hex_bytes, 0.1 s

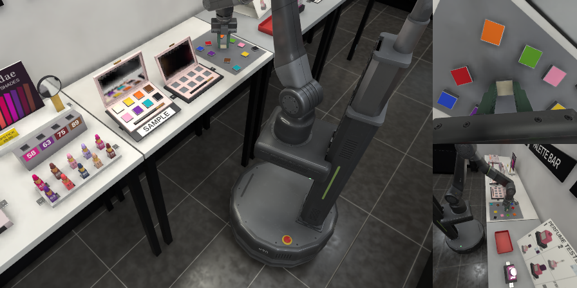R 42 829 1289, 1 100 0, 100 -1 2, 28. Camera 1708, 1 77 64, 100 -1 0

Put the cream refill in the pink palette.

7F67F8794800800800C43
